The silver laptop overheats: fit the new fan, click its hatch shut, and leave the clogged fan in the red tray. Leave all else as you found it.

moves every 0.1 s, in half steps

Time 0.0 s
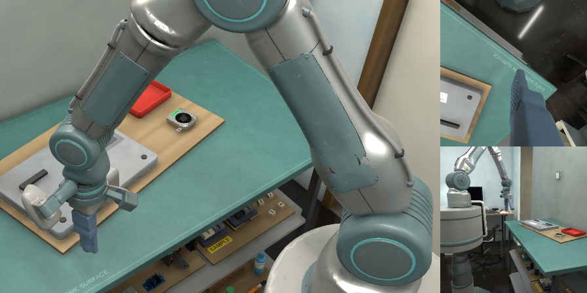C542 R467716413499600500454500411090e520573399

R502498499
B502498495
B507492482
B514484465
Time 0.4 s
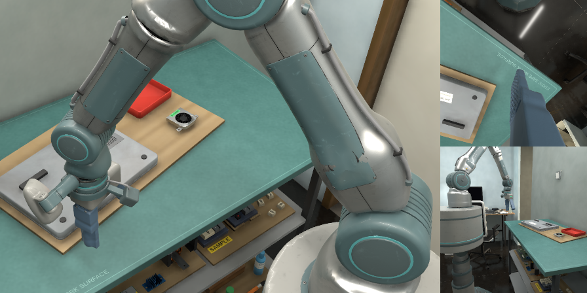C542 R468716418499600501451500413090e519574402

B520477449
B524472437
B526469431
B526469431
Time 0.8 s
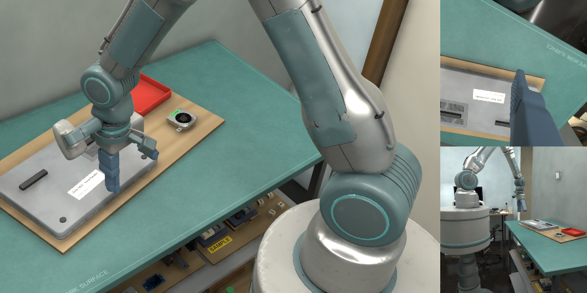C542 R472717449500600500438500421090e521574426

B524472437
R503496497 B520477447
B514483462
B507491480
